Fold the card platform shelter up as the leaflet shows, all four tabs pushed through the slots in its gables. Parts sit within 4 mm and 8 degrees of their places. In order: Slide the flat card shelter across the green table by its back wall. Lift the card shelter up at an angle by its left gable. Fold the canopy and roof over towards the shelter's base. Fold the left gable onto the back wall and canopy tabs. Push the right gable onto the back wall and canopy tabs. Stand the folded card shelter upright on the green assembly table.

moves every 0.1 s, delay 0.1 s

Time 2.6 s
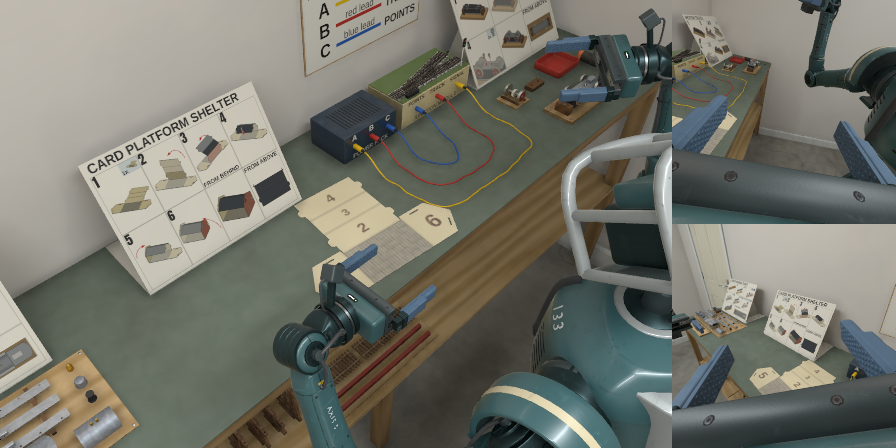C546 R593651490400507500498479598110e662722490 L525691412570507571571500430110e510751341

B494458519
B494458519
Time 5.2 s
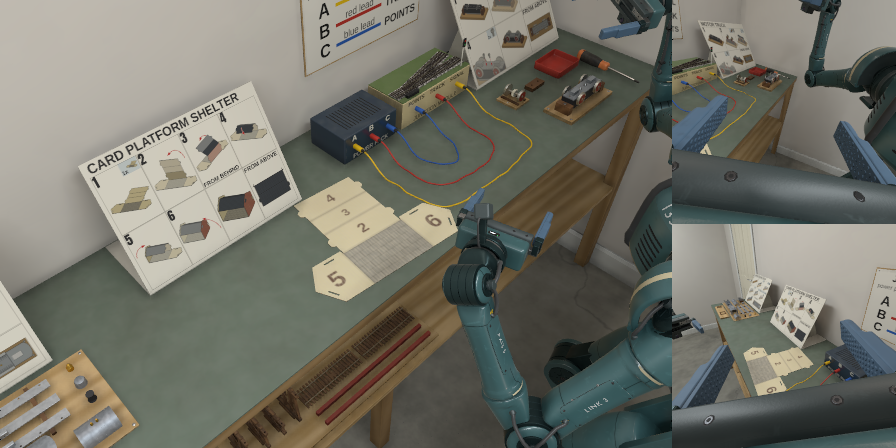C546 R621652538403507476475479594110e687722554 L573691447551507586586500449110e575751373

hold
hold
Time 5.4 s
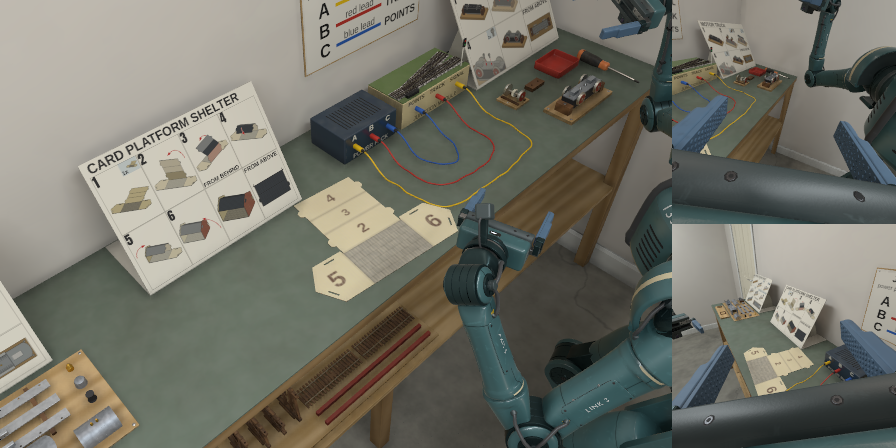C546 R620651538403507476475479594110e687722554 L573691446551507586586500449110e575751373

hold
R494505498500500499489 L498502499500499498493
R487510494500501497478 L495505497500498495486
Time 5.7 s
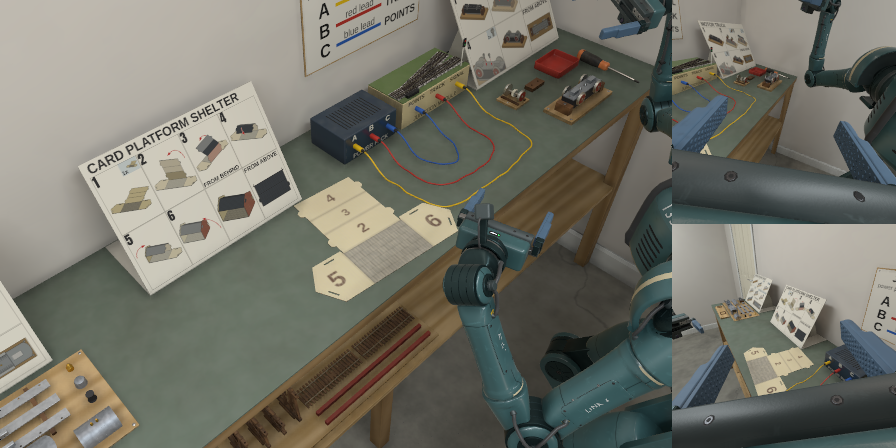C546 R620652538403507476475479594110e687722554 L573691446551507586586500449110e576751372

R477519490500501494500 L492508495499496491500
R468525486500501493480 L489511494499495488490
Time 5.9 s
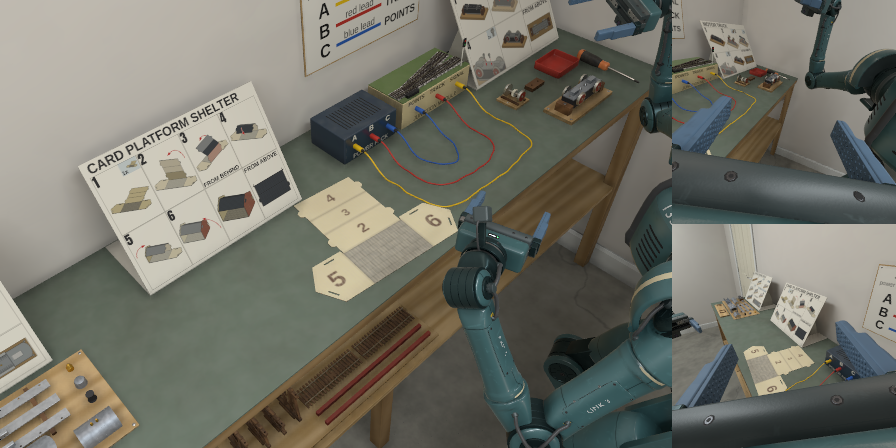C546 R617654537403509476475480595092e687722554 L572693446550504587587496451096e578753371

R458533483500502491500 L485515492498493484500
R453538480500502489487 L481517491498491480493
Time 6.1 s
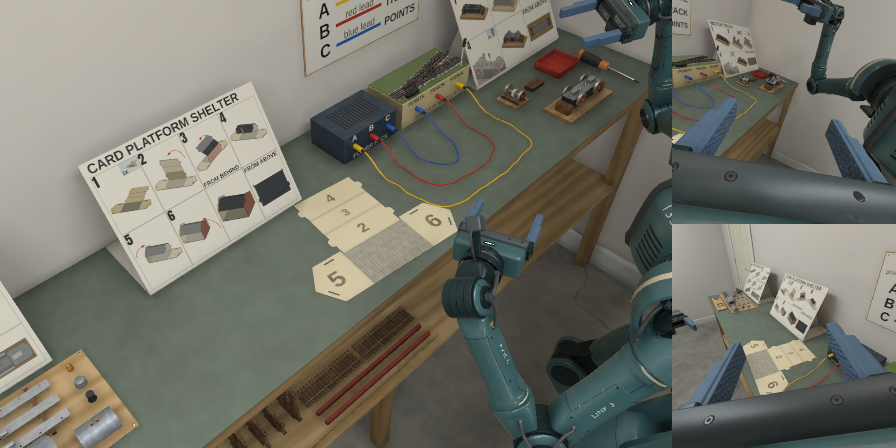C546 R609660533404515477474481595077e687722554 L569695444546501589588487454088e582755369

R451541478500502488500e490491504 L479519490498490478500
R451540479500502489487e479493504 L479520489498490478493
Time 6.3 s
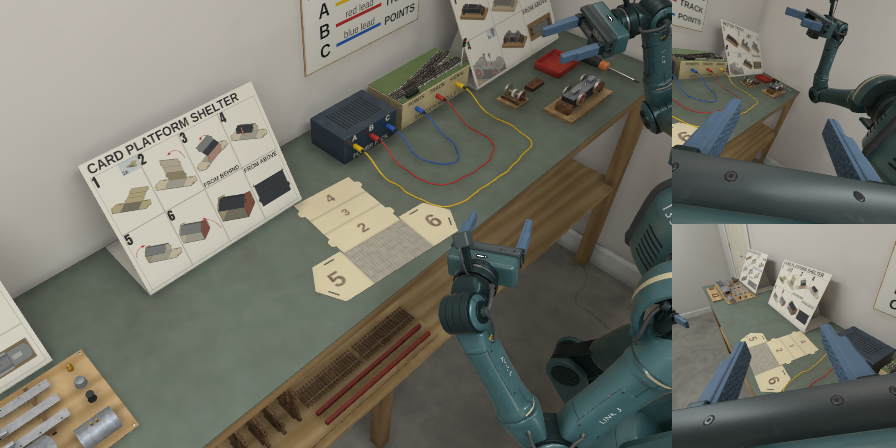C546 R599668529405523478474484595066e686720555 L565699442540495592588473461081e588758365

R450541479500502489500e466496502 L479521489498490478500
R450541478500502488486 L478521489498490477493
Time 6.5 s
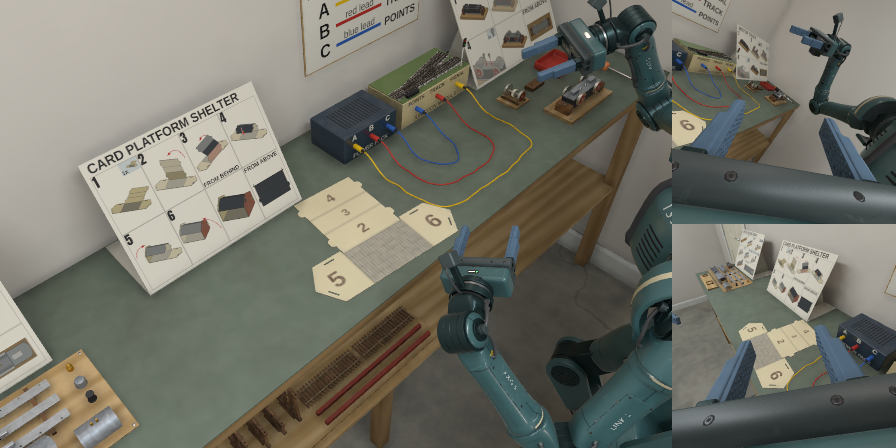C546 R589677525407531480475486596055e680720555 L561703440532491594585459467074e593761363

R450540478499502488500 L478521489498491477500
R450539479499502488487 L478522489498491478493
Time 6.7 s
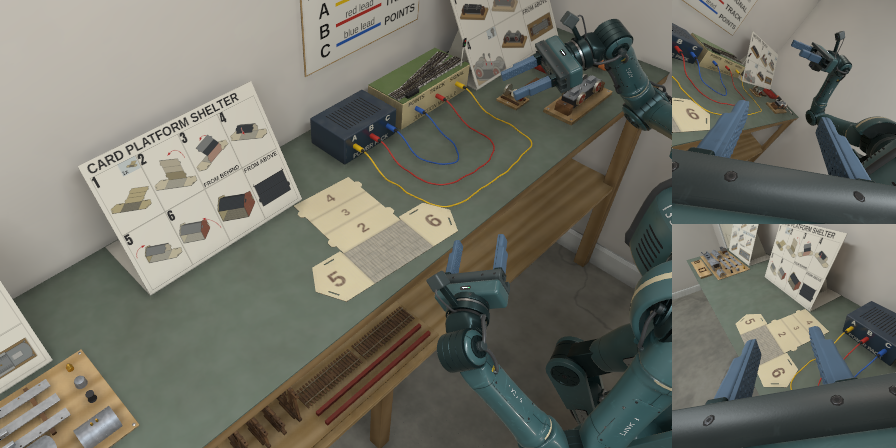C546 R579685520410539481475488596044e670720554 L556708437523487596579445474067e598762361

R450540479500502488500 L478522489498490478500
R451540478500503489487 L478522488498490478493e520504493
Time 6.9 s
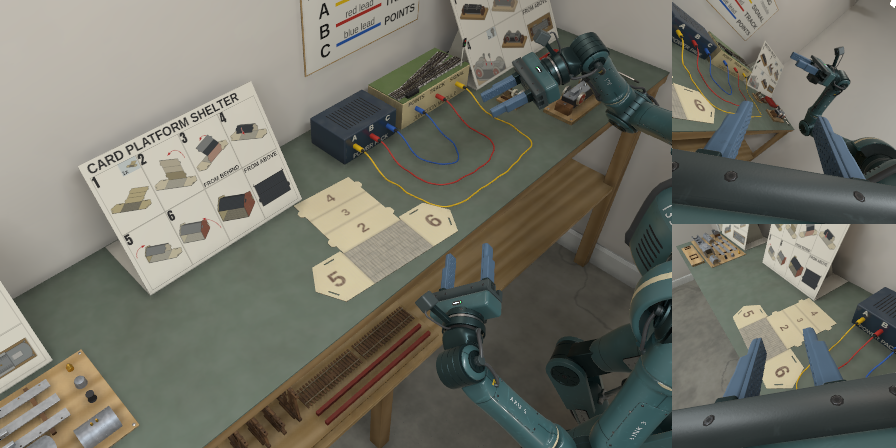C546 R568693515413546482475491596033e660721552 L552712435514485598571432480060e603763359

R451540478500503489500 L478522488498490478500e518503494
R451540479500502488486 L478522488497490478493e516502493
